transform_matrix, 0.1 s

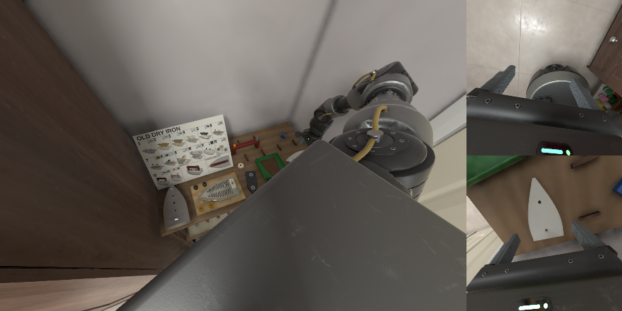R 269 -710 873, 0 0 -100, 90 -45 0, 104. L -57 451 570, 0 0 -100, 93 -36 0, 110. Base. Head -40 55. Camera 105 -46 1608, 44 -37 -82, -64 -77 0
right matrix: 0.446 0.895 -0.001 0.269 0.895 -0.446 0.004 -0.710 0.004 -0.003 -1.000 0.873; gripper: 0.104
left matrix: 0.365 0.931 0.003 -0.057 0.931 -0.365 0.000 0.451 0.001 0.003 -1.000 0.570; gripper: 0.110
base: 0.000 0.000 0.000
head: -0.698 0.959

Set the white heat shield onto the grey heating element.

right matrix: 0.445 0.895 -0.002 0.262 0.895 -0.445 0.004 -0.723 0.003 -0.003 -1.000 0.845
left matrix: 0.365 0.931 0.003 -0.057 0.931 -0.365 -0.001 0.452 0.000 0.003 -1.000 0.570
